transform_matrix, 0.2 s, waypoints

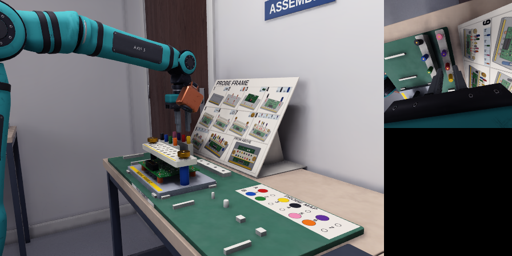R 685 161 101, 0 0 -100, 100 -7 0, 24. Camera 178 -729 265, 51 84 -16, 85 -52 -3
matrix: 0.065 0.998 0.002 0.685 0.998 -0.065 -0.001 0.161 -0.001 0.002 -1.000 0.101; gripper: 0.024

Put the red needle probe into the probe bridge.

matrix: 0.065 0.998 0.002 0.684 0.998 -0.065 -0.001 0.161 -0.001 0.002 -1.000 0.092
